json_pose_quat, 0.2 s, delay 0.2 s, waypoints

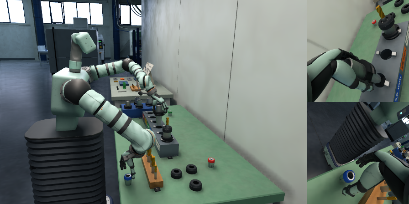R 298 -512 62, 0 0 -100, -42 91 0, 66, tips 13 0 105, 20 79 106, 5 79 105. L 529 -82 170, 0 0 -100, -84 54 0, 55, tips 15 -3 106, 20 -70 105, 5 -71 105. Camera 239 -1313 576, 19 95 -26, 98 -20 1
{"right": {"position": [0.298, -0.512, 0.062], "rotation": [0.001, 0.214, -0.977, -0.002], "gripper": 0.066, "thumb": [0.013, 0.000, 0.105], "index": [0.020, 0.079, 0.106], "middle": [0.005, 0.079, 0.105]}, "left": {"position": [0.529, -0.082, 0.170], "rotation": [0.002, -0.481, 0.876, 0.000], "gripper": 0.055, "thumb": [0.015, -0.003, 0.106], "index": [0.020, -0.070, 0.105], "middle": [0.005, -0.071, 0.105]}}

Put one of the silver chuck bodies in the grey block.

{"right": {"gripper": 0.065, "index": [0.020, 0.079, 0.105], "middle": [0.005, 0.078, 0.105]}, "left": {"position": [0.529, -0.084, 0.127], "rotation": [-0.002, -0.482, 0.876, 0.000], "gripper": 0.041, "thumb": [0.017, -0.042, 0.099], "index": [0.018, -0.049, 0.102], "middle": [0.005, -0.052, 0.100]}}
